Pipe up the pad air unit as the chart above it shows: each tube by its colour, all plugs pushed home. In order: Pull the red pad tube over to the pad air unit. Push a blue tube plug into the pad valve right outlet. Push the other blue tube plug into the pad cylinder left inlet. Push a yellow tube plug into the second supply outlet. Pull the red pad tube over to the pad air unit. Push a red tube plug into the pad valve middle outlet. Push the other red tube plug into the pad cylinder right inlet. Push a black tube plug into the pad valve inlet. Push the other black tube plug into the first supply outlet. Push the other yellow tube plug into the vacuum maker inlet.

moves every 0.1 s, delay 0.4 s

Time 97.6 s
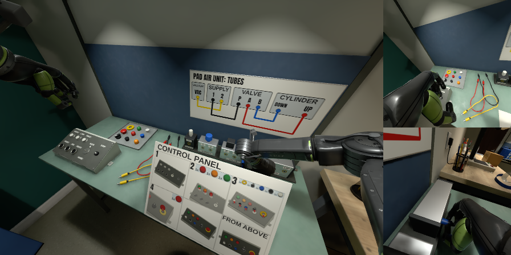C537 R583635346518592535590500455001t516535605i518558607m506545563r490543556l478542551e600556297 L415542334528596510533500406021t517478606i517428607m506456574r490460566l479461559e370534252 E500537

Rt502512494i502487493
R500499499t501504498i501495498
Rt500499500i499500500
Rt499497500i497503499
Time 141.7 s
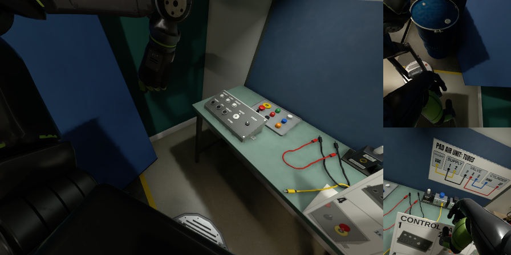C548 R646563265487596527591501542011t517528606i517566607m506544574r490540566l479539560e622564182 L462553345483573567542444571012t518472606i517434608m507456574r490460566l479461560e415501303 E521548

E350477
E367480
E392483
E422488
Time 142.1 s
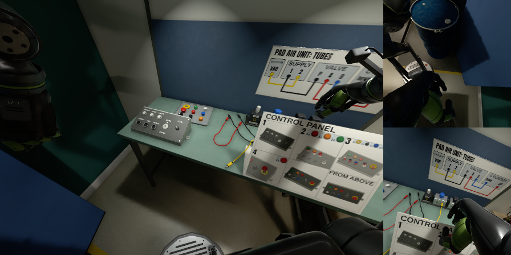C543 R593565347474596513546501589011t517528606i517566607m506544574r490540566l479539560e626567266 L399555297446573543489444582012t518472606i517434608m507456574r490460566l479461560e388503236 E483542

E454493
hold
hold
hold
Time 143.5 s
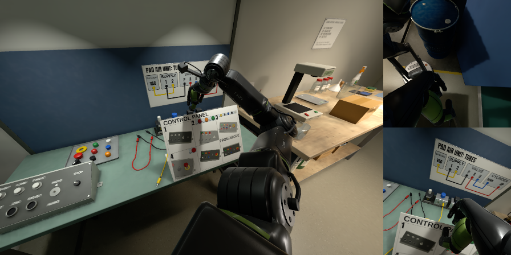C537 R494568378472596493480501598013t517527606i517567607m506544574r490540566l479539560e573566338 L378557218431573499440444557012t518472606i517434608m507456574r490460566l479461560e408505163 E444536

R447506481501500498500e458462514
R448505480e453463510
R449505480501500498500e449465506
R449507480501500498500
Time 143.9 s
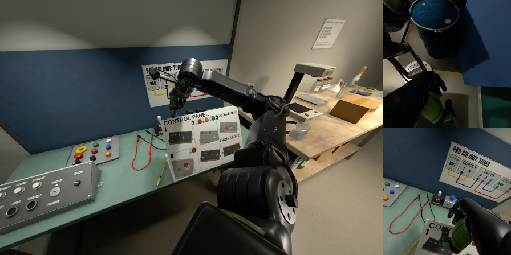C537 R473571371475597494480501598014t517527606i517568607m506544574r490540566l479539560e562552346 L378557218431573499440444557012t518472606i517434608m507456574r490460566l479461560e408505163 E444536

R451510481501500499500
R462519485500500499500
R474529490
R487541495
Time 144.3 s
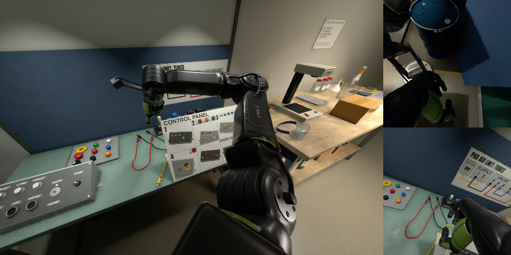C537 R450574363479598495480500598014t517527606i517568607m506544574r490540566l479539560e542536350 L378558218431573499440444557012t518472606i517434608m507456574r490460566l479461560e408505163 E444536

R497551498501500501500
R501554499e491519505
R502555499e489520504
R501555499500500500500e486521503
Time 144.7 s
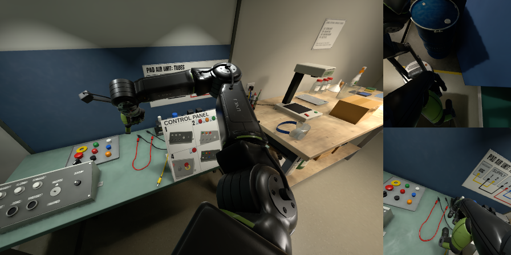C537 R433583357481598495481501598014t517527606i517568607m506544574r490540566l479539560e523531351 L378558218431573499440444557012t518472606i517434608m507456574r490460566l479461560e409505164 E444536

R501555499
R501553499
R502548499
R502536499
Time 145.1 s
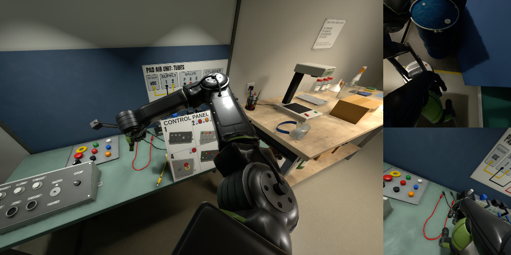C537 R431607356481598496481500598014t517527606i517568607m506544574r490540566l479539560e517540353 L378557218431573499440444557012t518472606i517434608m507456574r490460566l479461560e408505163 E444536

R501523499
R500510499
R501502499
hold
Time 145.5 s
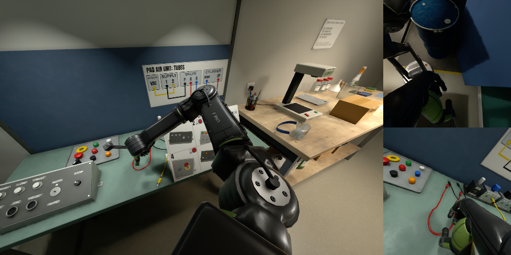C537 R432631356481598496481500598014t517527606i517568607m506544574r490540566l479539560e512550354 L378558218431573499440444557012t518472606i517434608m507456574r490460566l479461560e409505163 E444536

hold
hold
hold
R500498499
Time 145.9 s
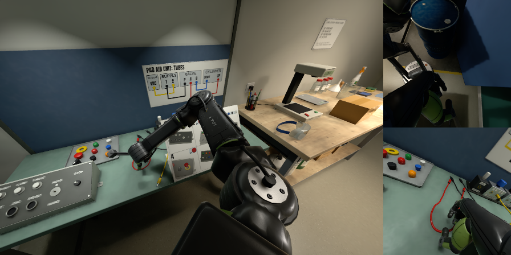C537 R432638356481598496481500598014t517527606i517568607m506544574r490540566l479539560e510553354 L379557218431573499440444557012t518472606i517434608m507456574r490460566l479461560e409505163 E444536

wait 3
R500502497500499500500
R499506495500497500500
R499511493500495500500
R499514492500493501500
R500514494e495505499
R501512497
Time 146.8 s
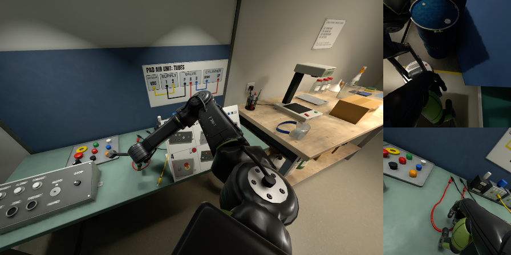C537 R431638355481598496479500598014t517527606i517568607m506544574r490540566l479539560e510554354 L378557218431573499440444557012t518472606i517434608m507456574r490460566l479461560e408505163 E444536

R500508498
R501505499
R501502499
hold
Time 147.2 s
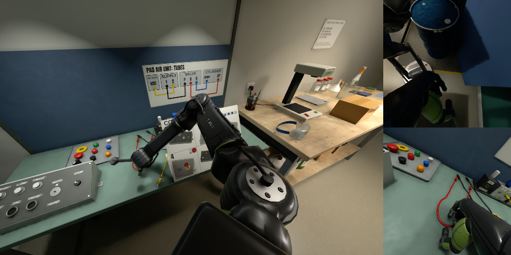C537 R431645353481598494473500596014t517527606i517568607m506544574r490540566l479539560e508556353 L378558218431573499440444557012t518472606i517434608m507456574r490460566l479461560e408505163 E444536

hold
Rt500504501i500496501
R501501500
R501500500i500496501
